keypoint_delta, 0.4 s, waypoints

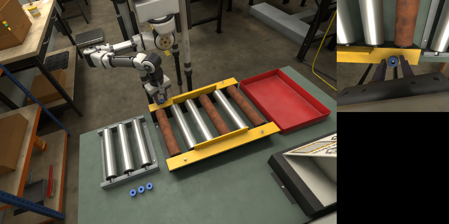R -130 652 630, 1 100 0, -84 1 -54, 35. Base. Camera 768, -11 76 64, 99 15 0

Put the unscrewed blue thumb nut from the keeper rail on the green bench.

R500500501505500447496500549 B500500500
